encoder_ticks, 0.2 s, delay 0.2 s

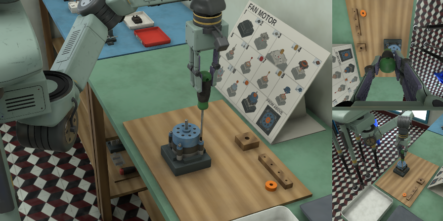R joints -56 112 57 108 57 111 25, 599 -34 274, 0 0 -100, -100 0 0, 31. Torso joints 600. Base. Camera 122 -944 864, 32 77 -55, 92 -38 0
1414,3322,2699,3277,2693,3311,2333,31,600,0,0,2048

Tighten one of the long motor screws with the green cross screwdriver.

1420,3311,2694,3280,2698,3319,2406,22,600,0,0,2048
